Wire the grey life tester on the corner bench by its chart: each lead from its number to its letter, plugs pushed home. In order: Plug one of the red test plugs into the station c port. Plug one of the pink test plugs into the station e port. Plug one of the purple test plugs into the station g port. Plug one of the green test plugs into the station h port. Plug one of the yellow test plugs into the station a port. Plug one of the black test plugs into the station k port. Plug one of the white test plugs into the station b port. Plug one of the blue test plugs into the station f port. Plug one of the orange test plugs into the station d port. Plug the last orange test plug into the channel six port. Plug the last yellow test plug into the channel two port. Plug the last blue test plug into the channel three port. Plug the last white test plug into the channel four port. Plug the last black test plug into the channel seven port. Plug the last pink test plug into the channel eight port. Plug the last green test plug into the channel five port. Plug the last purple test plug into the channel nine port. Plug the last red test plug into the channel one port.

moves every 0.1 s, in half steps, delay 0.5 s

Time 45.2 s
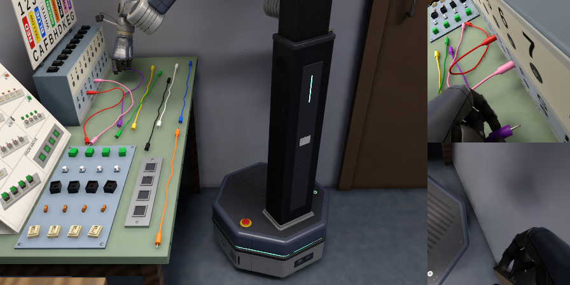C535 R603704636523586455460550577009t518530607i518565608m506543574r490540566l479539560e558604598 L406671624479597514504486599001t518465606i518443608m506455563r490457556l478458551e449602576

L489498499501494503500
L482498499501492503500
L479498500
L479498500
L482498499
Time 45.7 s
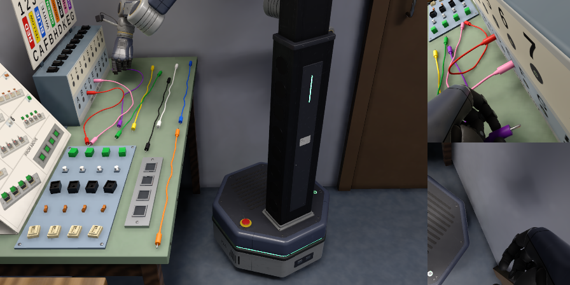C535 R603704636523586455460550577009t518530607i518565608m506543574r490540566l479539560e558604598 L406671624479597515504486599001t518465606i518443608m506455563r490457556l478458551e449602576

L487498499
L488498500500498500500
L488496500500496500500
L486496501500494500500
